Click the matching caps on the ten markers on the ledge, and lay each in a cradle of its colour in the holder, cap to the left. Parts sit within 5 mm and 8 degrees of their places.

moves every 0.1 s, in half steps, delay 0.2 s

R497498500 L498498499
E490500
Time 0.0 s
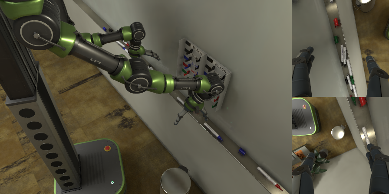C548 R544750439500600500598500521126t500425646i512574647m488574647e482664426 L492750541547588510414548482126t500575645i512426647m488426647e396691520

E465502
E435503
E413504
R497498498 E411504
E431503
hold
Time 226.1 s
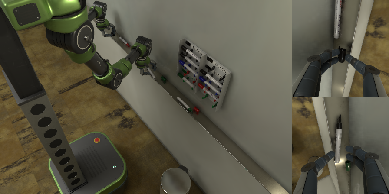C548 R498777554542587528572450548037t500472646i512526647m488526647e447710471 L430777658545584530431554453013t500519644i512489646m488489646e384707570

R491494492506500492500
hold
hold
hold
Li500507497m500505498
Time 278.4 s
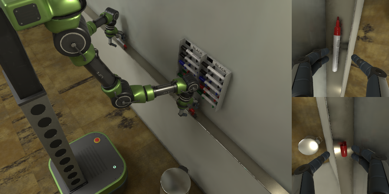C548 R551782478536590524575457551053t500465645i512535646m488535647e463711448 L443785640535591523425542449055t500536646i512464647m488464647e391708565

R499508497501500498500 L495498497t500495500i500505500m500505500
R499496497502500497500i500495500m500495500 L495494497t500495500i500505500m500505500
R498492496t500505500i500495500m500495500 L496494495499500502500t500494500i500505500m500505500
R497492498502500497500t500505500i500495500m500495500 L495494497t500494500i500505500m500505500
R495496497t500505500i500495500m500495500 L495494497499500502500t500494500i500505500m500505500
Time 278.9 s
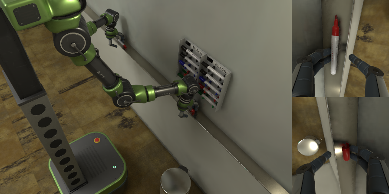C548 R552785478537590524574456550043t500470645i512530647m488530647e463711448 L442786640534591523424541449038t500528646i512472647m488472647e391708565

R495496497502500497500t500505500i500495500m500495500 L495494497499500502500t500494500i500505500m500505500
R495496497t500505500i500495500m500495500 L495496497t500494500i500505500m500505500
R495494497502500497500t500505500i500495500m500495500 L498496496499500502500t500494500i500505500m500505500
R497494498502500497500t500505500i500495500m500495500 Lt500497500i500505500m500505500
Rt500499500i500495500m500495500 L500498500t500500499i500506500m500506500
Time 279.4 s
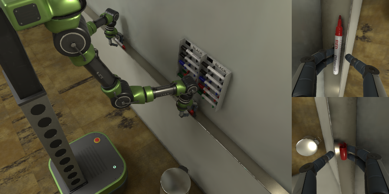C548 R551784477538589525574455550029t500477645i512523646m488523647e461712447 L441785639533592522424540449025t500520646i512478647m488478647e390708565

R498498499t500499500i500495500m500495500 Lt500500499
Ri500495500m500495500 L498500499i500506499m500506499
Ri500495500m500495500 Li500507499m500507499
R497500498i500495500m500495500
R497502498i500495500m500495500 L495502497i500506499m500506499
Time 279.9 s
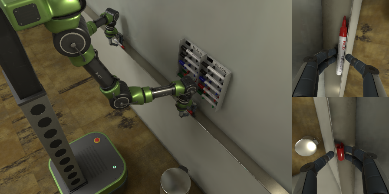C548 R551784477539588526573453549023t500476646i512516647m488516647e460713446 L441784639533592522424539449023t500521646i512482647m488482647e391708565

R497500498t500502500i500499500m500499500 L495500497i500506499m500506499
R497496498t500505498i500497498m500497498 L495498497i500506499m500506499
R497492498t500508497i500495497m500495497 L497494498t500499500i500506500m500506500
R497488498t500509497i500493497m500493497 L498490496i500506500m500506500
R497486498t500507498m500492497 L496488495t500498499i500502499m500502499
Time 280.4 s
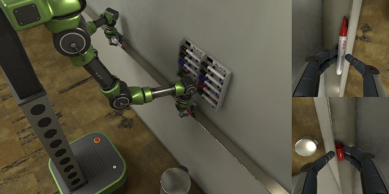C548 R551784477539588526573453549019t500478645i512514647m488514647e460713446 L441784639533592522424540449017t500521646i512486647m488486647e390708565

R497484498 L495486497t500494498i500503498m500503498
R498482499501500498500 L497484498t500491497i500505497m500505497
R502482501502500497500i500494498 L500482500501500498500t500491497i500507497m500507497
R503478502505500493500t500506498i500494498 L503478502505500493500i500507497m500507497
R505474503508500488500t500504499i500497499m500497499 L503474502508500488500
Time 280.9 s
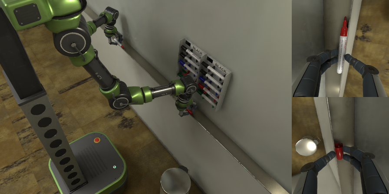C548 R550781477539588526573453549014t500480644i512511645m488511646e459713446 L441781639532592522424539449011t500517644i512489646m488489646e390709564

R502476501509500487500t500505499i500496499m500496499 L502474501509500487500
R500482500t500507498
hold
Ri500495498m500494498
hold
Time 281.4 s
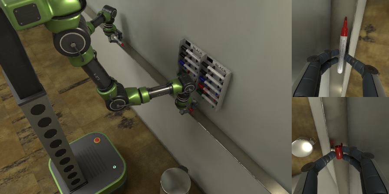C548 R551777477545584530570446547013t500481644i512511646m488511646e455714445 L441777639538589526426546450011t500517644i512489646m488489646e387711561

hold
R479476520500482486500 L515482467501494484500
R456454540500464471500 L532468432501486467500
R432438560499446456500 L550462396498478450500
R423434571498440446500 L558462380495476441500
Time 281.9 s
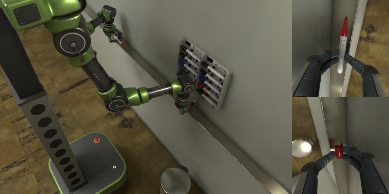C548 R550775479547582532565444550013t500481644i512511646m488511646e451716444 L443776637541587527429549449011t500517644i512489646m488489646e385713556

R420438578497436440500 L567470371486478435500
R421442584497436437500 L572476370480480433500
R420444588496438434500 L578480369474482431500
R421446591496440434500 L581482371469486432500
R421446594496442432500 L583486372463490434500
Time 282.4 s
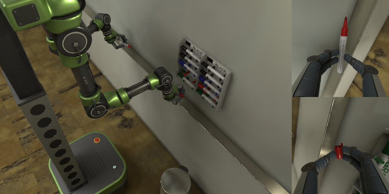C548 R535762496557563553513429570013t500481644i512511646m488511646e427718436 L457769612569566530464568436011t500517644i512489646m488489646e372718535

R423448595494442431500 L584488373458494435500
R424450601494446431500 L586492375453498438500
R426450604494448431500 L589494377449502441500
R428454608496450427500 L591498381444506444500
R430456609498454426500 L594502385441510448500
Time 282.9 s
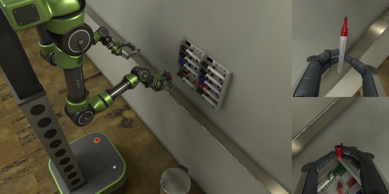C548 R519750516555538574451443566013t500481644i512511646m488511646e418717426 L475766585591536520497554416011t500517644i512489646m488489646e366718527

R433462609502458423500 L592506391441514455500
R437466607506462427500 L589510399443516459500
R446480596507468437500 L577520417452516467500
R457494584508476450500 L563530436461514476500
R472510566506484463500 L542540461476510486500
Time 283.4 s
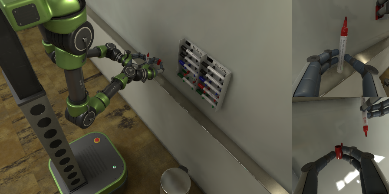C548 R506741540544512589413481545013t500481644i512511646m488511646e422718426 L494766561600508504502515401011t500517644i512489646m488489646e377718535

R484520548504490476500 L525546478486506493500
R494518527503494488500 L510534490
L502518497
hold
hold
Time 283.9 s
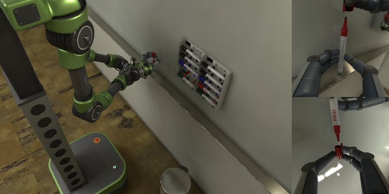C548 R501744552536500593407499536013t500481644i512511646m488511646e427718433 L501774554600500498498500400011t500517644i512489646m488489646e391714542

hold
hold
hold
hold
R500500500
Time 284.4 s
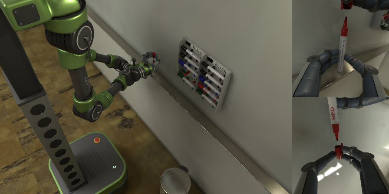C548 R501744552536500593407500536013t500481644i512511646m488511646e427718433 L501774554600500498498500400011t500517644i512489646m488489646e392714543

hold
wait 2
R498510496498500499500 L498500499
R498522496496502499500 L498502499
R498532496
R497532498
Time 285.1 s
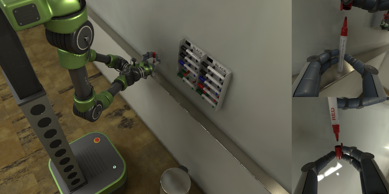C548 R501745552536501593407500536013t500481644i512511646m488511646e427718433 L501774554600500498498500400011t500517644i512489646m488489646e392714543

R498534499500500500500
R498532499 L498500499502498501500
R499528497
R499522497
L498502499500500500500
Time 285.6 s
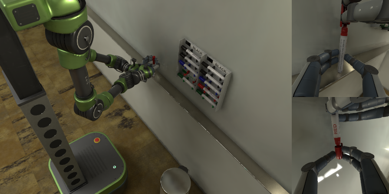C548 R501752552536502593407500536013t500481644i512511646m488511646e428718435 L501774554600500498498500400011t500517644i512489646m488489646e391714542

hold
hold
hold
Rt500504499i500496499m500496499 Lt500492498i500508497m500508497
Rt500501500i500499500m500499500 Lt500486495i500512495m500512495
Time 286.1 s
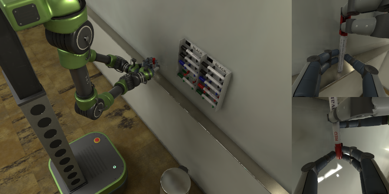C548 R501754552536502593407500536013t500481644i512511646m488511646e428718436 L501774554600500498498500400011t500517644i512489646m488489646e392714543

Rt500499500i500501500m500501500 Lt500484494i500514494m500514494
Rt500498500i500502500m500502500 Lt500484493
Rt500497500i500503500m500503500
hold
Ri500506500m500507500
